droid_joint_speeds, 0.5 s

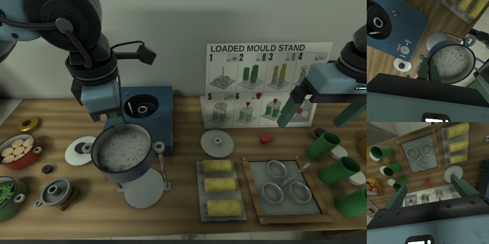R joints 127 59 -82 121 -76 102 -116, 410 -267 1054, 0 0 -100, 0 100 0, 110. L joints -29 145 67 117 -64 77 0, 414 135 1042, -1 -1 -100, -96 -29 2, 4. Torso joints 418. Base. Head 0 50. Camera 185 0 1320, 64 0 -77, 0 -100 0

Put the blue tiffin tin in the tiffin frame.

[-0.01, 0.00, 0.00, 0.00, 0.00, 0.00, 0.00, 0.00, -0.35, 0.00, -0.07, 0.09, -0.40, -0.18, 0.16, 1.00, 0.002, 0.000, 0.000, 0.000, 0.00, 0.00]
